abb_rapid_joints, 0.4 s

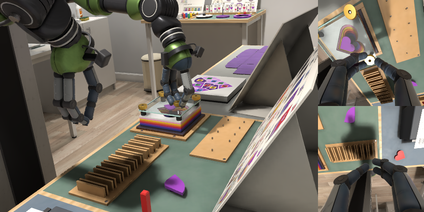R joints 5 -9 105 40 -98 91, 406 -177 172, 0 0 -100, -1 -100 0, 7, tips 0 -13 145, 12 11 146, -12 11 146. L joints -12 -7 92 14 -49 157, 454 121 97, -4 2 -100, 87 -49 -4, 15, tips 0 16 144, 12 -16 146, -12 -16 146. Torso joints 827. Base. Camera 850 -637 414, -48 80 -36, 87 49 -8
T_ROB_R: MoveAbsJ [4.7,-8.7,105.4,40.4,-97.7,90.9], vmax, fine, tool0;
T_ROB_R: g_MoveTo 6.6;
T_ROB_R: Set_thumb [0.0,-12.5,145.4];
T_ROB_R: Set_index [11.5,11.1,146.2];
T_ROB_R: Set_middle [-11.5,11.2,146.3];
T_ROB_L: MoveAbsJ [-12.1,-7.3,92.1,14.2,-49.3,156.9], vmax, fine, tool0;
T_ROB_L: g_MoveTo 15.1;
T_ROB_L: Set_thumb [0.0,16.0,144.2];
T_ROB_L: Set_index [11.5,-16.4,145.9];
T_ROB_L: Set_middle [-11.5,-16.1,146.1];
Set_torso [827.1];
Set_base [0.0,0.0,0.0];

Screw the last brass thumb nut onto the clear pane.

T_ROB_R: g_MoveTo 6.7;
T_ROB_R: Set_thumb [0.0,-12.3,145.1];
T_ROB_R: Set_index [11.5,10.3,146.2];
T_ROB_R: Set_middle [-11.5,10.5,146.3];
T_ROB_L: MoveAbsJ [-13.5,-7.7,91.5,9.0,-46.6,165.2], vmax, fine, tool0;
T_ROB_L: g_MoveTo 0.7;
T_ROB_L: Set_thumb [0.0,8.9,141.9];
T_ROB_L: Set_index [11.5,-9.8,143.6];
T_ROB_L: Set_middle [-11.5,-9.9,144.3];
Set_base [0.1,0.0,0.0];
